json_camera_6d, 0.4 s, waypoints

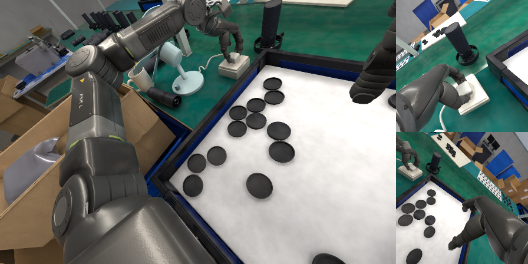R 159 -76 106, 29 50 82, 64 -74 22, 96, tips 15 -12 123, 21 106 124, 4 106 125, -13 107 122, -28 104 102. L 134 -292 505, 38 56 73, -68 71 -19, 29, tips 17 -23 124, 25 -68 125, 8 -67 125, -10 -43 56, -22 -42 51. Camera 372, -29 -49 -82
{"right": {"position": [0.159, -0.076, 0.106], "rotation": [-0.713, -0.462, 0.528, 0.640, -0.736, 0.221], "gripper": 0.096, "thumb": [0.015, -0.012, 0.123], "index": [0.021, 0.106, 0.124], "middle": [0.004, 0.106, 0.125], "ring": [-0.013, 0.107, 0.122], "little": [-0.028, 0.104, 0.102]}, "left": {"position": [0.134, -0.292, 0.505], "rotation": [0.621, 0.427, -0.658, -0.683, 0.706, -0.186], "gripper": 0.029, "thumb": [0.017, -0.023, 0.124], "index": [0.025, -0.068, 0.125], "middle": [0.008, -0.067, 0.125], "ring": [-0.010, -0.043, 0.056], "little": [-0.022, -0.042, 0.051]}}

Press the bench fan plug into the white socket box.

{"right": {"position": [0.160, -0.076, 0.107], "rotation": [-0.713, -0.461, 0.528, 0.640, -0.735, 0.222], "gripper": 0.096, "thumb": [0.015, -0.012, 0.123], "index": [0.021, 0.106, 0.124], "middle": [0.004, 0.106, 0.125], "ring": [-0.013, 0.107, 0.122], "little": [-0.028, 0.104, 0.102]}, "left": {"position": [0.133, -0.293, 0.503], "rotation": [0.617, 0.435, -0.656, -0.691, 0.698, -0.188], "gripper": 0.014, "thumb": [0.021, -0.072, 0.100], "index": [0.021, -0.043, 0.116], "middle": [0.005, -0.046, 0.115], "ring": [-0.010, -0.043, 0.056], "little": [-0.021, -0.042, 0.051]}}
